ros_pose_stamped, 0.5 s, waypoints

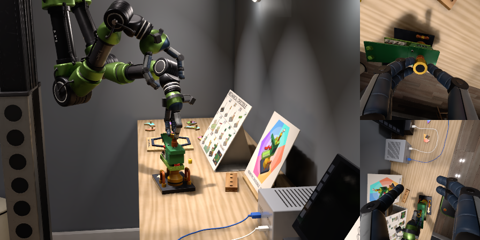R 423 -465 444, 33 -23 -92, -93 -26 -27, 65, tips 0 -42 145, 12 41 147, -12 41 146. L 459 -205 209, 0 1 -100, 25 -97 -1, 24, tips 0 22 145, 12 -18 146, -12 -21 146. Base. Camera 327 -1887 650, 9 97 -23, 100 -9 -1
right_pose: {position: {x: 0.4235, y: -0.4649, z: 0.4438}, orientation: {x: -0.767, y: 0.608, z: -0.206, w: 0.013}}
right_gripper: {position: 0.0654}
right_thumb: {thumb_x: 0.0000, thumb_y: -0.0418, thumb_z: 0.1452}
right_index: {index_x: 0.0115, index_y: 0.0409, index_z: 0.1465}
right_middle: {middle_x: -0.0115, middle_y: 0.0406, middle_z: 0.1464}
left_pose: {position: {x: 0.4593, y: -0.2053, z: 0.2092}, orientation: {x: -0.992, y: -0.127, z: -0.001, w: 0.003}}
left_gripper: {position: 0.0241}
left_thumb: {thumb_x: 0.0000, thumb_y: 0.0220, thumb_z: 0.1453}
left_index: {index_x: 0.0115, index_y: -0.0177, index_z: 0.1462}
left_middle: {middle_x: -0.0115, middle_y: -0.0206, middle_z: 0.1463}
base: {forward: 0.0000, left: 0.0000, turn_left: 0.000}

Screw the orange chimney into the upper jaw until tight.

right_pose: {position: {x: 0.4235, y: -0.4648, z: 0.4438}, orientation: {x: -0.767, y: 0.608, z: -0.206, w: 0.013}}
right_gripper: {position: 0.0656}
right_thumb: {thumb_x: 0.0000, thumb_y: -0.0421, thumb_z: 0.1452}
right_index: {index_x: 0.0115, index_y: 0.0417, index_z: 0.1465}
right_middle: {middle_x: -0.0115, middle_y: 0.0411, middle_z: 0.1464}
left_pose: {position: {x: 0.4592, y: -0.2060, z: 0.2094}, orientation: {x: -0.910, y: 0.415, z: -0.001, w: 0.000}}
left_gripper: {position: 0.0053}
left_thumb: {thumb_x: 0.0000, thumb_y: 0.0052, thumb_z: 0.1389}
left_index: {index_x: 0.0115, index_y: -0.0060, index_z: 0.1419}
left_middle: {middle_x: -0.0115, middle_y: -0.0075, middle_z: 0.1419}
base: {forward: 0.0000, left: 0.0001, turn_left: 0.000}
